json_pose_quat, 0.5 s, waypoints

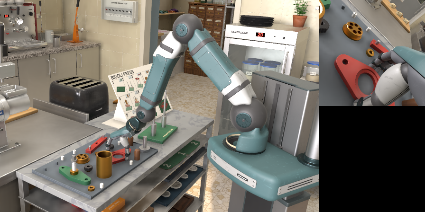R 329 -417 24, 0 0 -100, 52 -86 0, 70, tips 15 4 125, 24 89 126, 7 89 125. Base. Camera 809 715 670, -48 -82 -33, -87 49 6
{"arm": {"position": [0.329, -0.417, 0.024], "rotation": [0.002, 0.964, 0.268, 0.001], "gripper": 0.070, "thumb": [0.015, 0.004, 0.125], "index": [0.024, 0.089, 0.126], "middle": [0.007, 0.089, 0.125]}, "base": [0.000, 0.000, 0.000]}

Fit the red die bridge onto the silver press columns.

{"arm": {"position": [0.326, -0.426, 0.072], "rotation": [-0.001, 0.965, 0.263, 0.000], "gripper": 0.055, "thumb": [0.016, 0.021, 0.124], "index": [0.023, 0.081, 0.126], "middle": [0.007, 0.080, 0.125]}}
